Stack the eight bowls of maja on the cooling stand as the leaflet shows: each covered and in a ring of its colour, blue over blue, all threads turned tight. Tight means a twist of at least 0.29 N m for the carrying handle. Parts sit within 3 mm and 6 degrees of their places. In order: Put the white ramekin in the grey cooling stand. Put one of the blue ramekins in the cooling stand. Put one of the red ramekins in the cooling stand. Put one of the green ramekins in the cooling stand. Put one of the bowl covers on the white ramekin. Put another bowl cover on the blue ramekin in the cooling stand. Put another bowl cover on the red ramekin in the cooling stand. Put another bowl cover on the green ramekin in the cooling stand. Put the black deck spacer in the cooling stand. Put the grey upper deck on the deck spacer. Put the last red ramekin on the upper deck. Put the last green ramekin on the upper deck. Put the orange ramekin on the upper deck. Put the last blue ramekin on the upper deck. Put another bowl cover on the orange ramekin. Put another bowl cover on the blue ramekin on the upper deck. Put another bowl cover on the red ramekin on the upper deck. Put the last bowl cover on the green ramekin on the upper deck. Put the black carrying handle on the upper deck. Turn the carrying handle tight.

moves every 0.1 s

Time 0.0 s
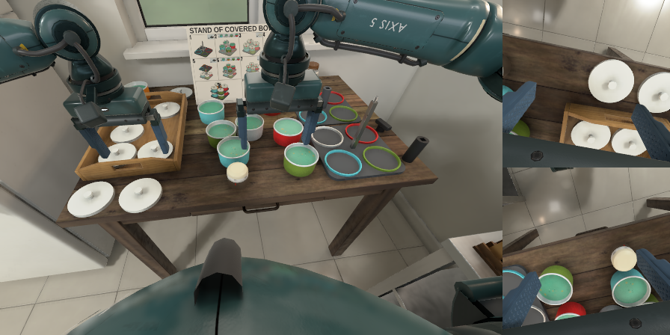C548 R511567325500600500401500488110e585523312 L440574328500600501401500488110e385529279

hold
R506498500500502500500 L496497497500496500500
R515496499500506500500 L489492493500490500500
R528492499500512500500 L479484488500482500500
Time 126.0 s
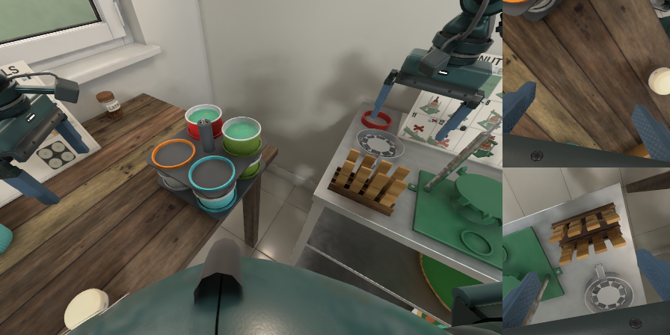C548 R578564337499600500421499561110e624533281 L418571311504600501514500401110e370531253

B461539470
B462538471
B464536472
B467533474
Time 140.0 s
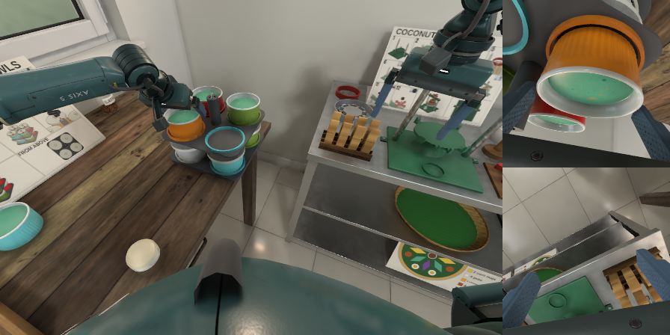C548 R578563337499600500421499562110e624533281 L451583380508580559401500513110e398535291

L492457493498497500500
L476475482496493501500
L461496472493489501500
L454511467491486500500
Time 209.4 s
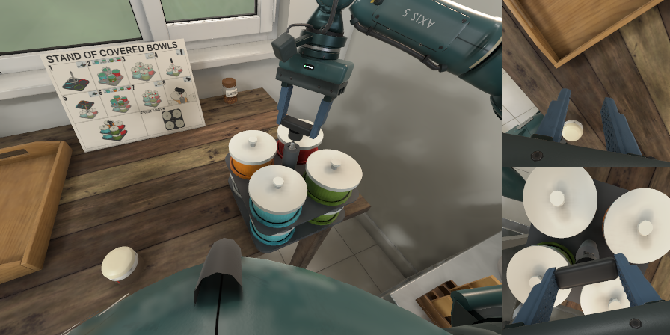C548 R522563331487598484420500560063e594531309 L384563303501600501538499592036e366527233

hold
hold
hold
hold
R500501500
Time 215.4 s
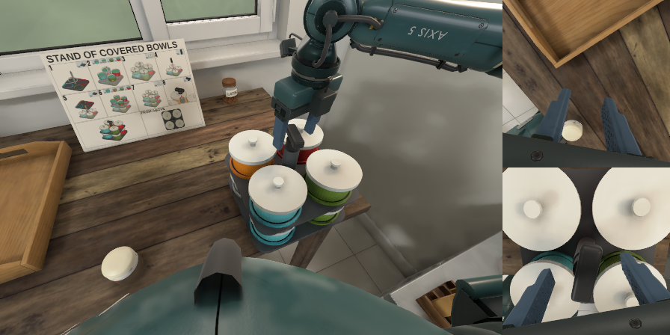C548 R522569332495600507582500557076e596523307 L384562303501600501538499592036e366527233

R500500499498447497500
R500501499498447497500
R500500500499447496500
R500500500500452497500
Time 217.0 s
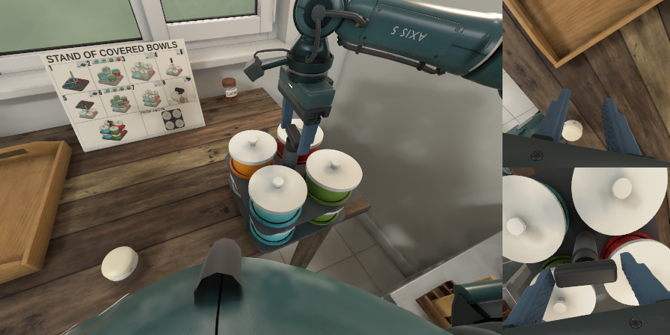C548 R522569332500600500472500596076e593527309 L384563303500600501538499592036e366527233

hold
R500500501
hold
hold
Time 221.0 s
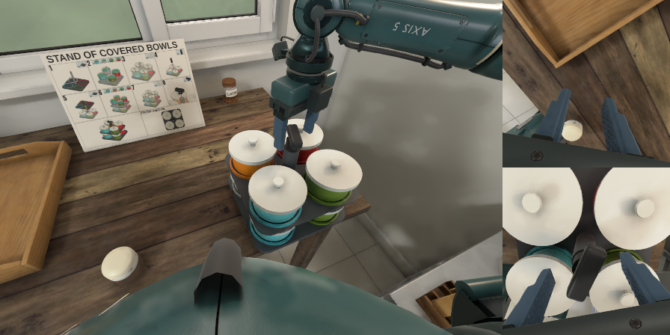C548 R522569332500600500572500570076e593523309 L384563303501600501538499592036e366527233

R500500499500449501500
R500500500500449500500
R500500500500451500500
R500500500500455500500
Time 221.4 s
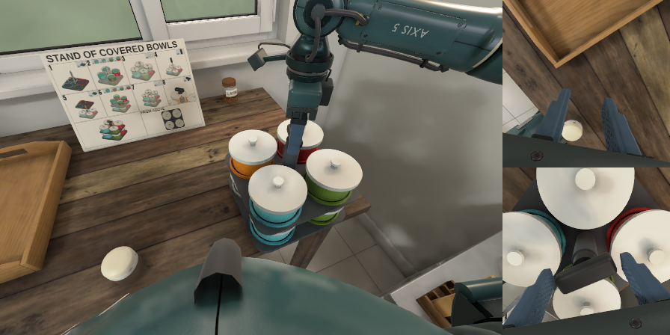C548 R522569332499600500509500600076e593525309 L384562303501600501538499592036e366527233

R500500500500467500500
R500500500500484500500
hold
hold
hold
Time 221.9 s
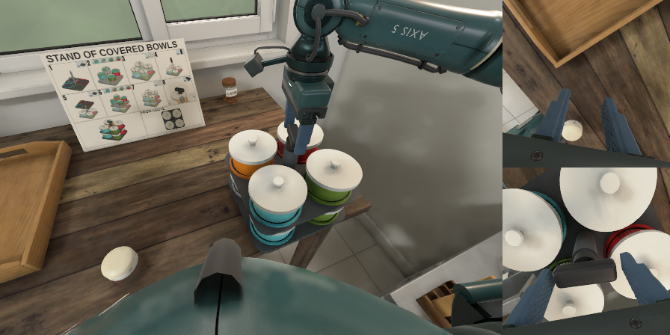C548 R522569332499600500487500599076e593526309 L384562303500600501538499592036e366527233

R500500499500500500479
hold
hold
hold
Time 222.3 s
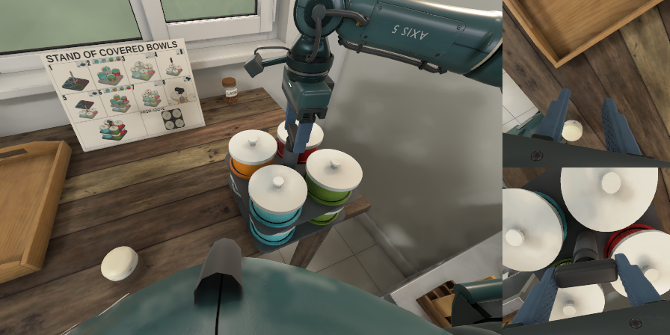C548 R522569332499600500487500599064e593526309 L384562303500600501538499592036e366527233

R500500500500503500500
R500500500500516500500
R500500500500531500500
R500500500500543500500e501492498
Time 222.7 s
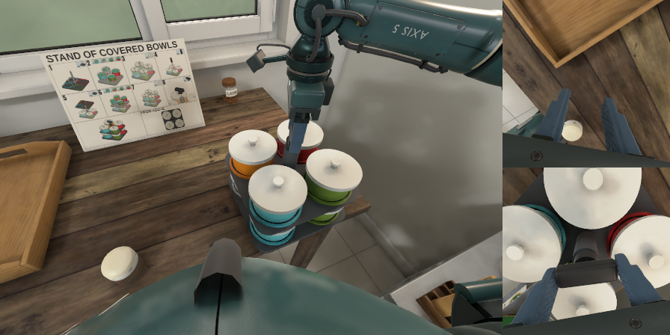C548 R522569332499600500509500600064e593526309 L384562303500600501538499592036e366527233

R500500500500549500500
R500500500500551500500
R500500500500551500500
R500500500500552500500
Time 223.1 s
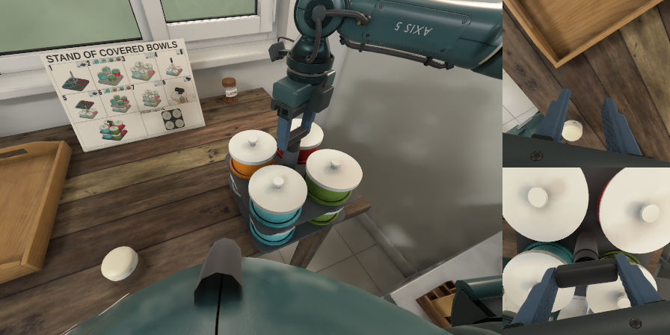C548 R522569332499600500578501563064e593523308 L384562303500600501538499592036e366527233

R500500500500552500500
R500500500500552500500
R500500500500552500500e500492498
R500500500500552500500
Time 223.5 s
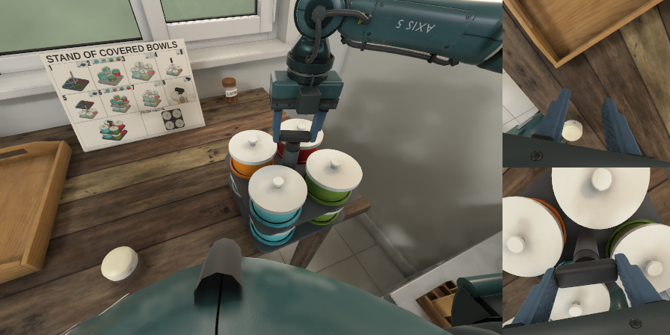C548 R522569332499600500600501493064e594521308 L384562303501600501538499592036e366527233

R500499500500552500500
R500499500500552500500
R500499500499549500500
R499499500499538500500
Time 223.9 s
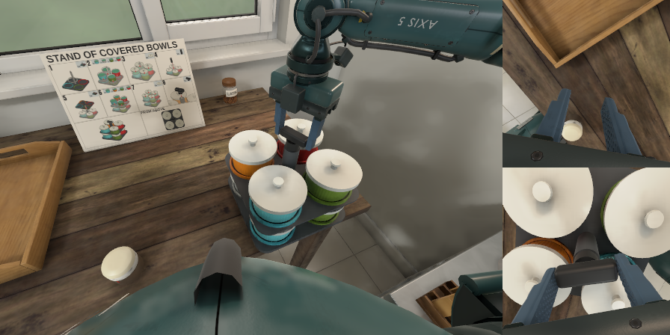C548 R522569332499600500571501430064e593519307 L384562303500600501538499592036e366527233

R499499500500526500500
R499499500500519500500
R500499500500517500500e499495499
R500499500500517500500
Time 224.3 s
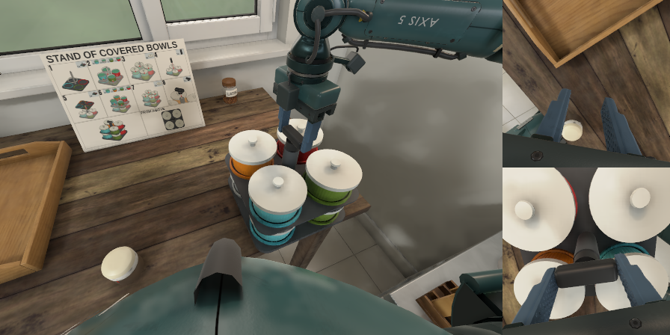C548 R522569332499600500549501413064e593518307 L384562303500600501538499592036e366527233

R499499500500518500500
R499499500500526500500
R499499500500531500512
R499499500500523500500
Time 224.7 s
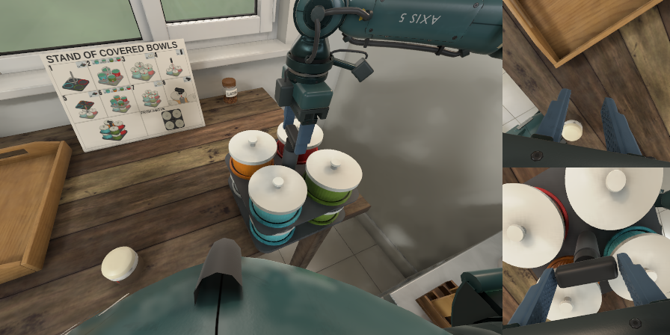C548 R522569332499600501519501402069e593516306 L384563303500600501538499592036e366527233

hold
hold
R501500500500497500500
R501500500500484500500
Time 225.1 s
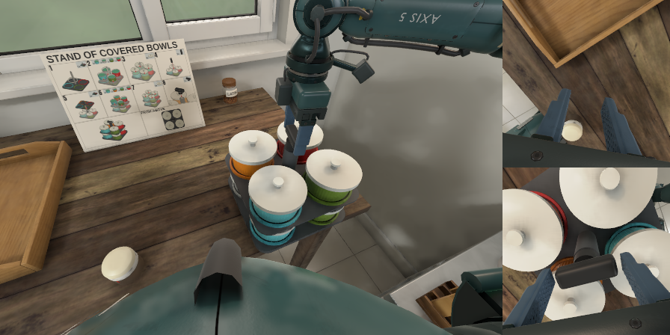C548 R522569332499600501514501401076e593516306 L384563303501600501538499592036e366527233

R500500500500469500500
R500501500500457500500
R500500500500451500500e500503501
R500500500500448500500
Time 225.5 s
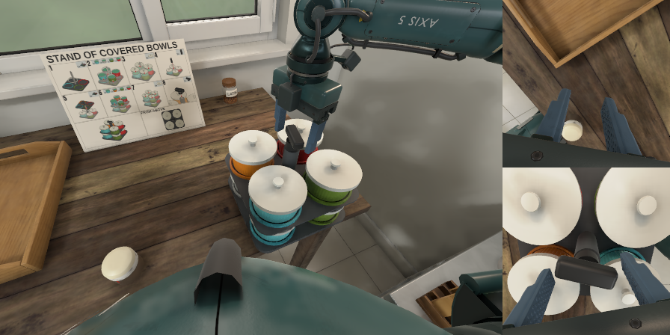C548 R522569332499600500569501428076e593518307 L384563303500600501538499592036e366527233

R500500500500447500500
R500501500500448500500
R500500500500449500500
R500500500500448500500
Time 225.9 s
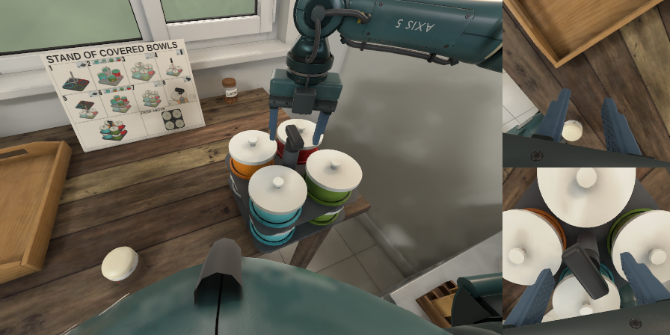C548 R522569332499600500599501484076e593521308 L384563303500600501538499592036e366527233

R500500500501448500500
R500500500501448500500e499503501
R500500500500448500500
R500500500500448500500
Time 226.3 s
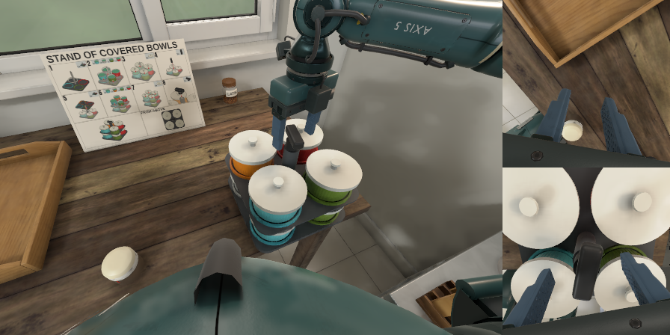C548 R522569332499600500583500556076e593523308 L384563303501600501538499592036e366527233

R500500500500448500500
R500500499500448500500
R500500500500448500500
R500500500500452500500e501502500
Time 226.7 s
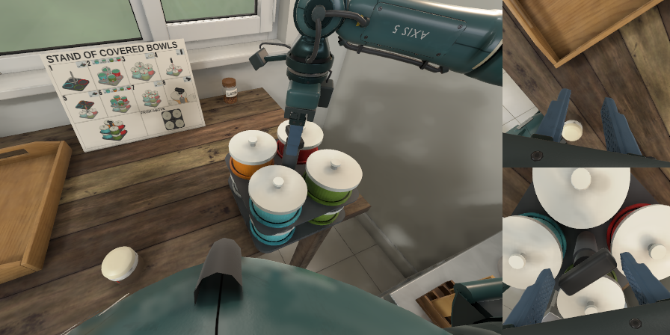C548 R522569332499600500514500599076e593525309 L384563303501600501538499592036e366527233

R500500500500460500500
R500500500500476500500
hold
hold
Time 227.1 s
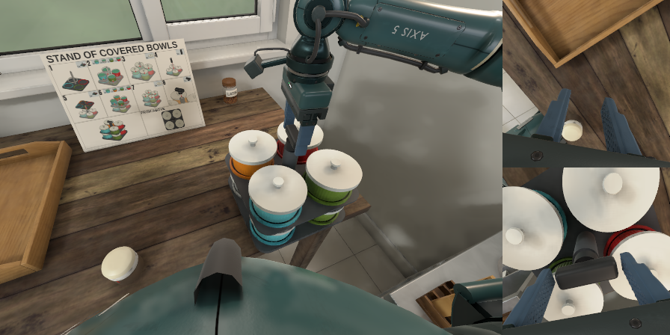C548 R522569332499600500485500599076e593526309 L384563303500600501538499592036e366527233

R500500500500500500500
hold
hold
R500500500500500500479
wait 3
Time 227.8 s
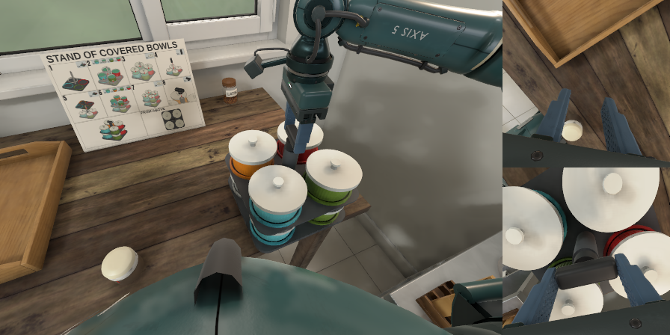C548 R522569332499600500485500599064e593526309 L384563303500600501538499592036e366527233

R500500500500503500500
R500500500500516500500
R500500500500531500500
R500500500500543500500
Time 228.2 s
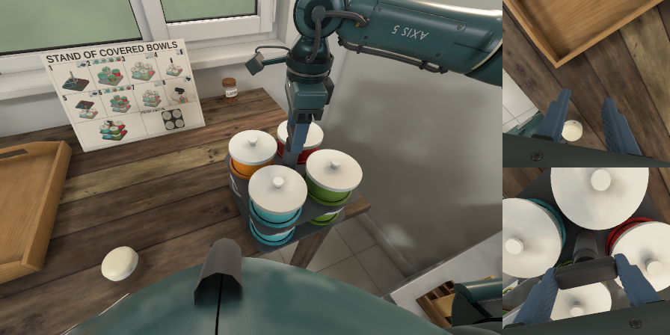C548 R522569332499600500507500600063e593525309 L384563303500600501538499592036e366527233

R500500500500549500500
R500500500500552500500e501493498
R500500500500552500500
R500500500500552500500
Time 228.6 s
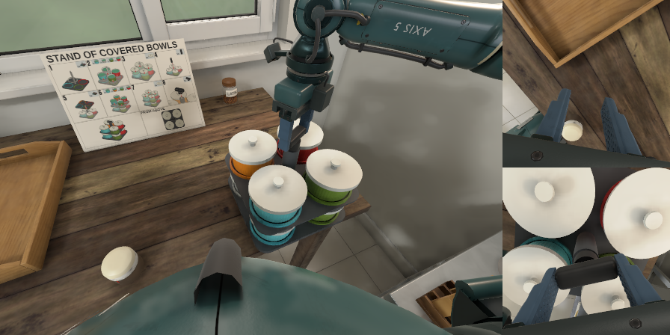C548 R522569332499600500571500571063e593523308 L384562303501600501538499592036e366527233

R500500500500552500500
R500500500500552500500
R500499500500552500500e500492498
R500499500500552500500
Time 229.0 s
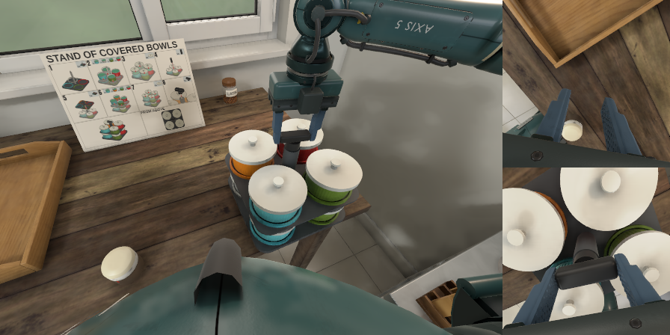C548 R522569332499600500600501504063e593521308 L384562303500600501538499592036e366527233

R500499500500552500500
R500499500500552500500
R500499500500552500500
R499499500500553500500
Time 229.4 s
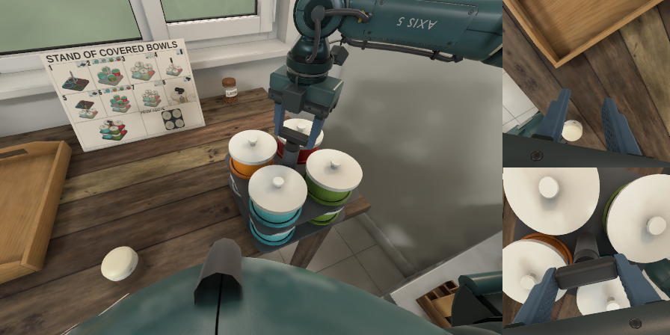C548 R522569332500600500576501435063e593519307 L384562303500600501538499592036e366527233

R499499500500552500500e499491498
R499499500500547500500
R499499500500540500513
R499499500500525500500
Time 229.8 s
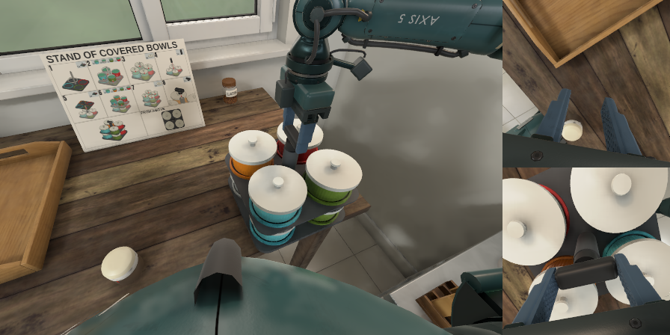C548 R522569332500600500519500402063e593516307 L384563303500600501538499592036e366527233

hold
hold
R501500500500497500500
R501500500500484500500
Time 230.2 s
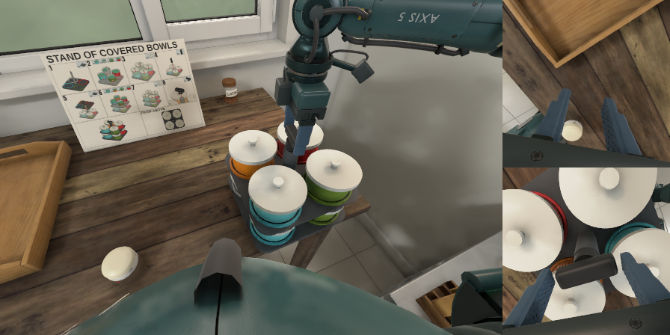C548 R522569332500600500512500401076e593516306 L384563303500600501538499592036e366527233

R500500500500468500500
R500501500500455500500
R500500500500449500500
R501500500500447500500e500504501
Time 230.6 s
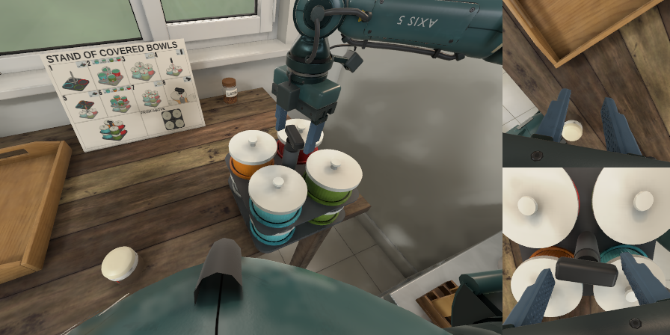C548 R522569332499600500564501423076e593519307 L384563303501600501538499592036e366527233

R500500500500447500500
R500500500500447500500
R500500500500446500500
R500500500500446500500
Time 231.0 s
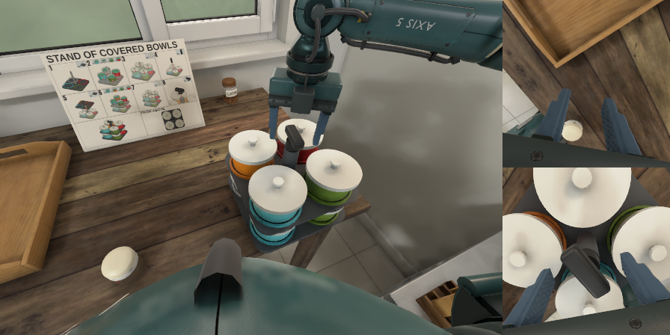C548 R522569332499600500598501479076e593521308 L384563303501600501538499592036e366527233

R500501500500447500500
R500500500500447500500e500503501
R500500500500447500500
R500500500500446500500
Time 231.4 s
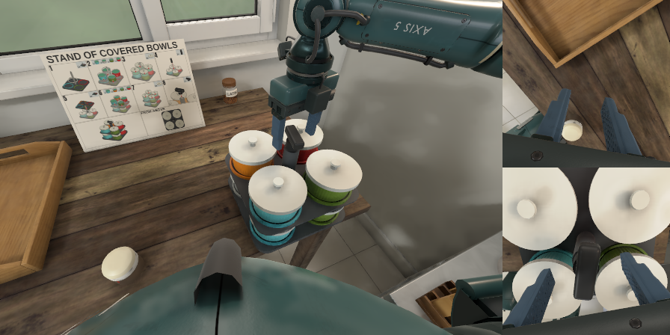C548 R522569332500600500579500561076e593523308 L384563303500600501538499592036e366527233

R500501499500446500500
R500500499500446500500
R500499500500448501500
R500500500500451500500
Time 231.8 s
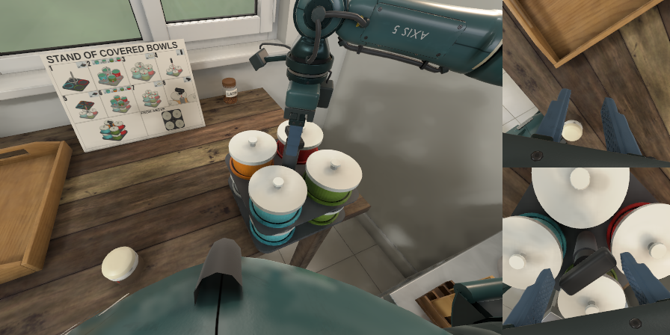C548 R522569331500600500524500597076e593526309 L384563303500600501538499592036e366527233

R500501500500458500500e500501500
R500500500500475500500
R500500500500491500500
hold
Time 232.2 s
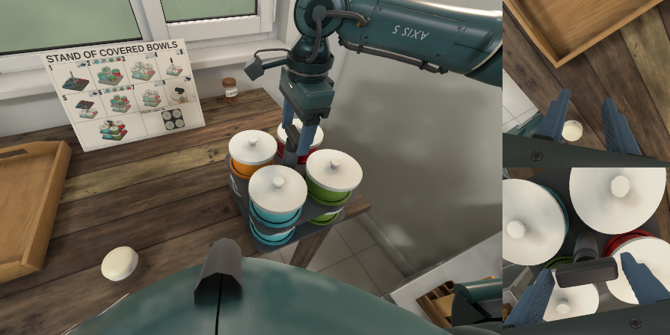C548 R522569331499600500476500597076e593526309 L384562303501600501538499592036e366527233

R500500500
R500500500500500500479
hold
hold
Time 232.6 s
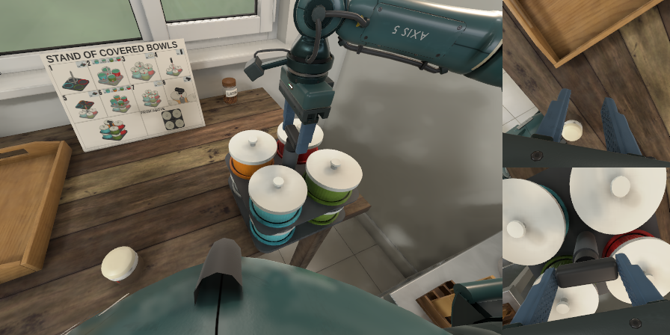C548 R522569332499600500476499597064e593526309 L384562303500600501538499592036e366527233

hold
R500500500500503500500
R500500500500517500500
R500500500500532500500
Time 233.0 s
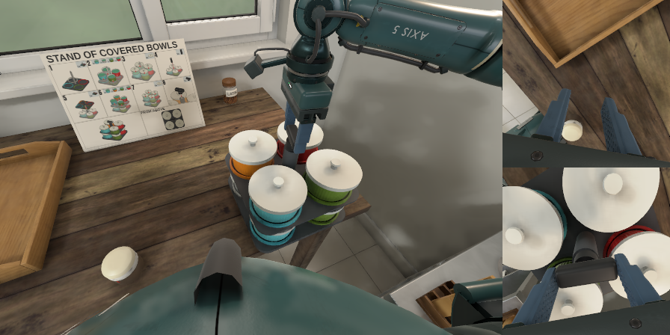C548 R522569332499600500491500600064e593526309 L384562303500600501538499592036e366527233

R500500500500544500500
R500500500500551500500
R500500500500554500500
R500500500500553500500e501493498
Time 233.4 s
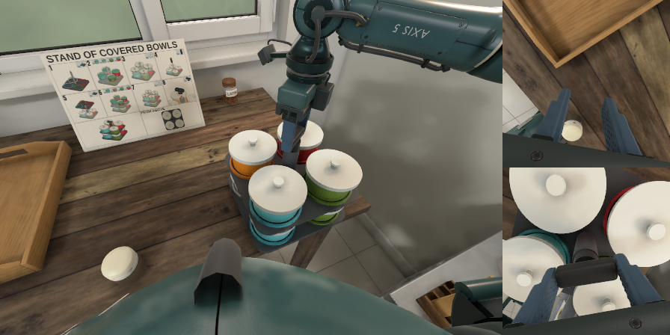C548 R522569332500600500559500581064e593525309 L384562303500600501538499592036e366527233

R500500500500553500500
R500500500500554500500
R500499500500554500500
R500499499500553500500
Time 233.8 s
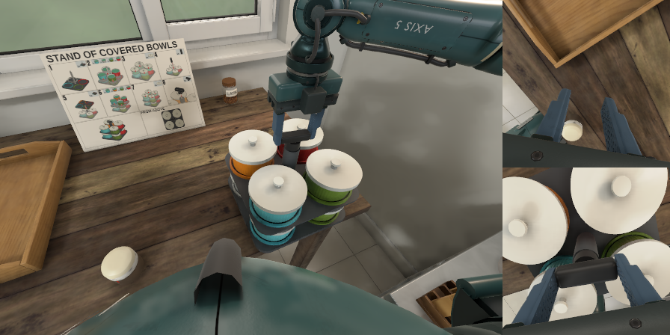C548 R522569332500600500596500527064e593522308 L384562303501600501538499592036e366527233

R500499499500553500500e501493498
R500499500500554500500
R500499500500554500500
R500499500500554500500
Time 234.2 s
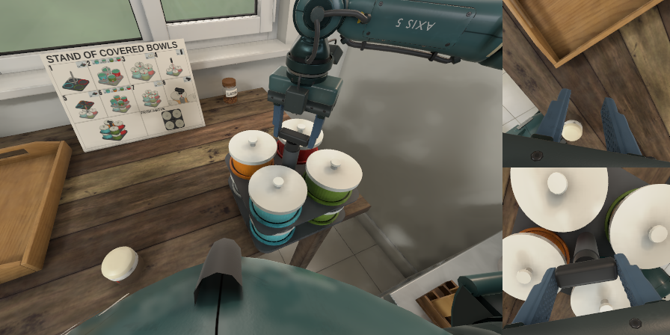C548 R522569332500600500583500444064e593520307 L384563303500600501538499592036e366527233

R499499500500553500500e501491497
R499499500500553500500
R499499500500549500500
R499499500500541500512
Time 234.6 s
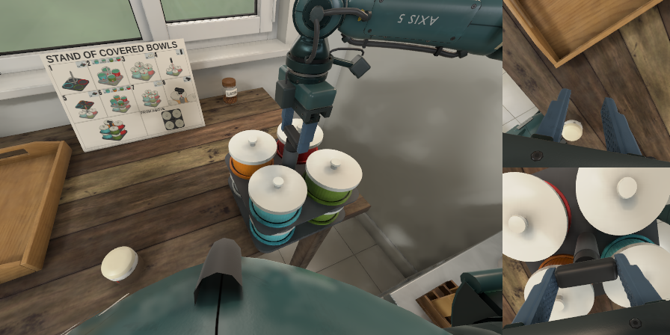C548 R522569332500600500526500403064e593517307 L384562303500600501538499592036e366527233

R499499500500525500500
R500500500500510500500
hold
hold
hold
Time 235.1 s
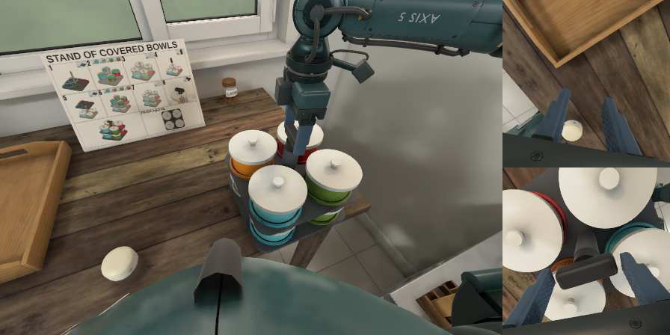C548 R522569332499600500511500401076e593516306 L384562303500600501538499592036e366527233

R500500500500497500500
R500500500500484500500
R500500500500469500500
R500500500500456500500
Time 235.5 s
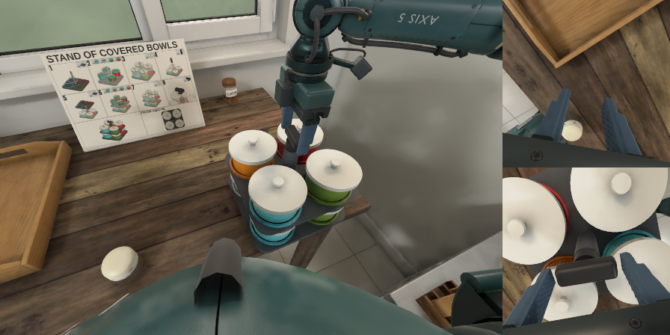C548 R522569332499600500532500405076e593517307 L384562303500600501538499592036e366527233

R500500500500450500500
R501500500500448500500e501504501
R500500500500448500500
R500500500500447500500
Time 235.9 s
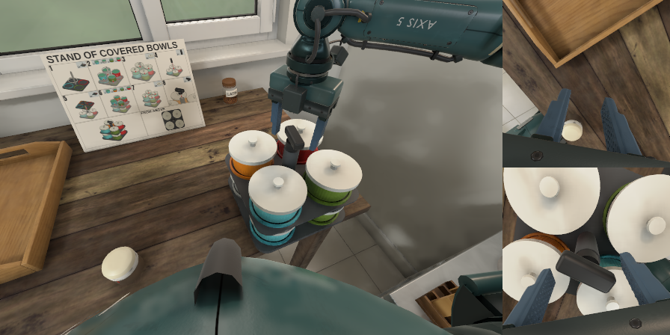C548 R522569332499600500587501451076e593520307 L384563303500600501538499592036e366527233

R500500500500447500500
R500500500500447500500
R500500500500448500500
R500501499500448500500e501503500
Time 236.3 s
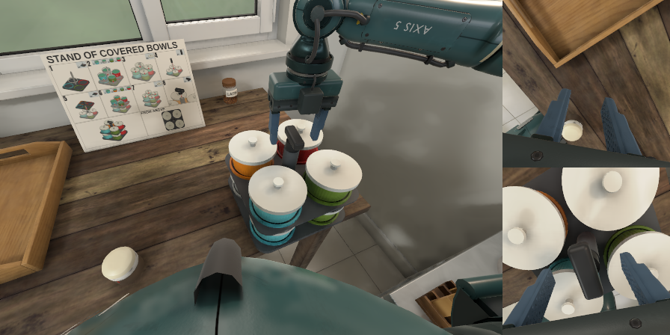C548 R522569332500600500597500524076e593523308 L384563303500600501538499592036e366527233

R500500500500448501500
R500499500500447501500
R500500500500447500500
R500501500501447500500
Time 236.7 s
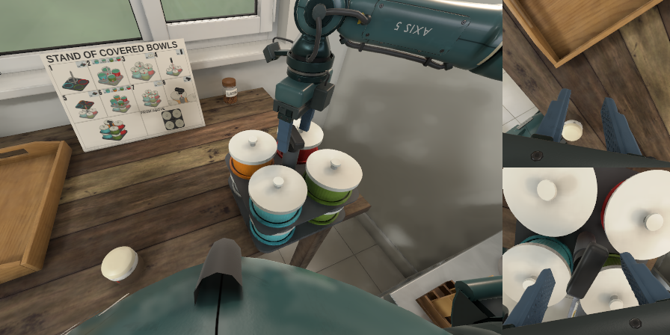C548 R522569332499600500554501584076e593524309 L384562303501600501538499592036e366527233

R500500500500448500500
R500500500500453500500
R500500500500460500500e500500500
R500500500500475500500
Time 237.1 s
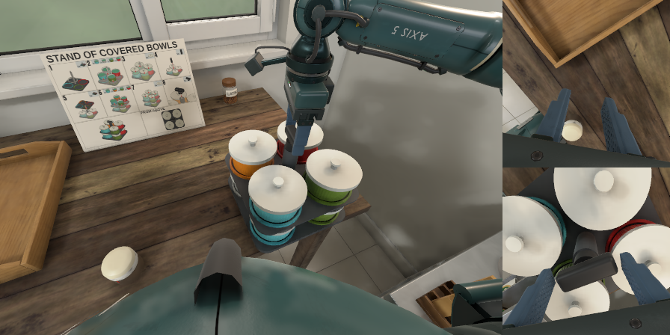C548 R522569331499600500496500600076e593526309 L384562303500600501538499592036e366527233

hold
hold
R500500500500500500500
hold
R500500500500500500479
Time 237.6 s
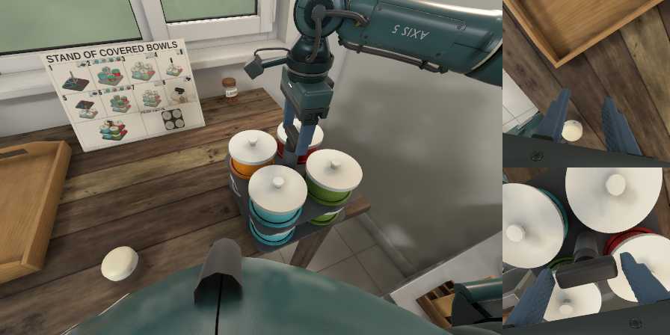C548 R522569331499600500481500598076e593526309 L384562303500600501538499592036e366527233

hold
hold
hold
R500500500500503500500
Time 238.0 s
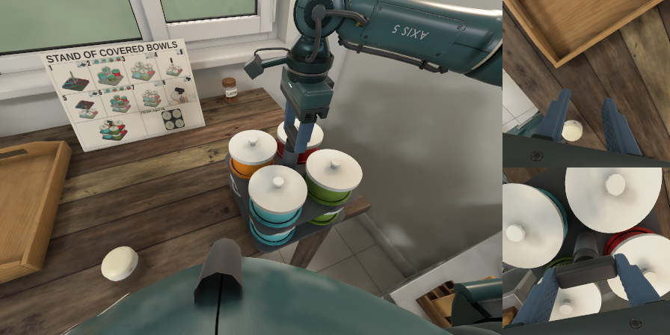C548 R522569332499600500481500598063e593526309 L384562303500600501538499592036e366527233

R500500500500516500500
R500500500500531500500
R500500500500543500500
R500500500500550500500
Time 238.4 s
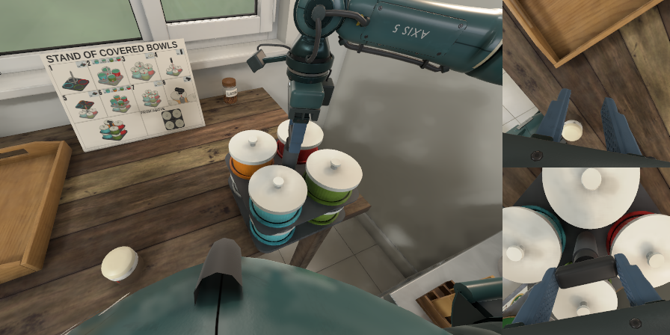C548 R522569332499600500519500598063e593525309 L384562303501600501538499592036e366527233

R500500500500552500500
R500500500500552500500
R500500500500552500500e500491498
R500500500500553500500
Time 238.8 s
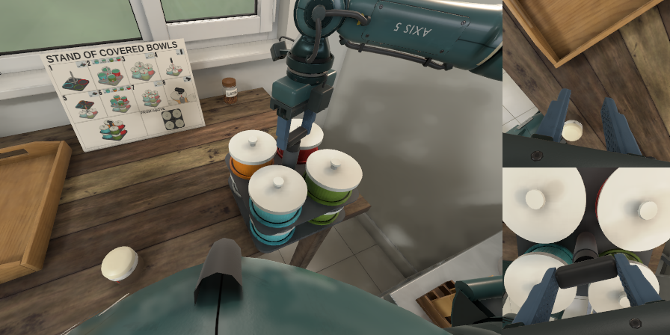C548 R522569332499600500575500566063e593523308 L384562303500600501538499592036e366527233

R500500500500553500500
R500500500500552500500
R500500500500552500500
R500500500500552500500
